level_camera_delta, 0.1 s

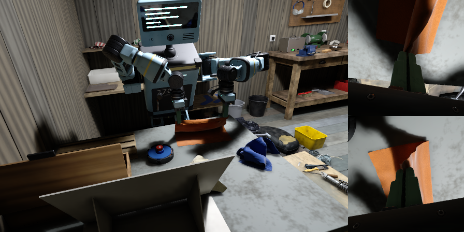R -6 454 930, 0 100 0, -14 0 99, 2. L 228 443 945, 0 100 1, -13 -1 99, 2. Base. Camera 558, -3 42 91, 100 7 0

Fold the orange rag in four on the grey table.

R502511483499501500498 L502513481499501500498 B500500500
